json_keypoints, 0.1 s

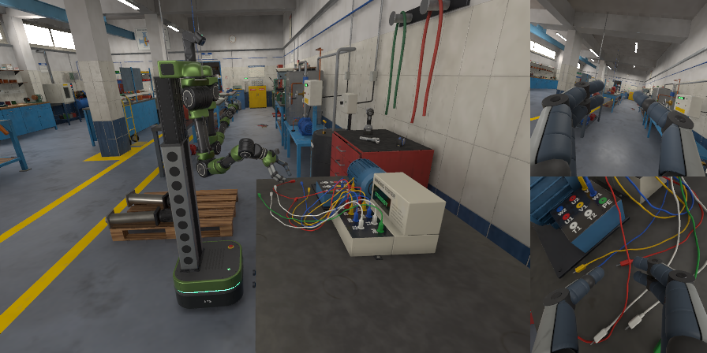R 506 -476 1060, 63 -34 -69, -61 -78 -17, 40, tips 0 -29 145, 12 28 146, -12 28 146. L 205 691 1328, -18 89 42, 98 15 11, 40, tips 0 29 146, 12 -28 147, -12 -28 146. Base. Camera 336 -1722 1531, 5 94 -35, 100 -7 -3
{"right": {"points": [430.1, -435.2, 1143.0, 524.4, -453.0, 1064.9, 487.9, -499.6, 1054.6], "thumb": [0.0, -29.2, 145.4], "index": [11.5, 27.9, 146.4], "middle": [-11.5, 28.1, 146.3]}, "left": {"points": [227.0, 584.0, 1278.2, 234.9, 695.4, 1331.6, 175.7, 686.4, 1325.1], "thumb": [0.0, 29.0, 145.7], "index": [11.5, -28.4, 146.7], "middle": [-11.5, -28.1, 146.2]}, "base": [0.0, 0.0, 0.000]}

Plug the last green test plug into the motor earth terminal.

{"right": {"points": [391.5, -428.0, 1152.5, 461.7, -438.1, 1051.1, 416.1, -475.8, 1041.1], "thumb": [0.0, -29.4, 145.1], "index": [11.5, 28.0, 146.4], "middle": [-11.5, 28.0, 146.3]}, "left": {"points": [226.9, 584.0, 1278.2, 234.7, 695.3, 1331.7, 175.8, 686.4, 1325.2], "thumb": [0.0, 29.3, 145.4], "index": [11.5, -28.3, 146.6], "middle": [-11.5, -28.6, 146.4]}, "base": [-0.1, -0.1, 0.000]}
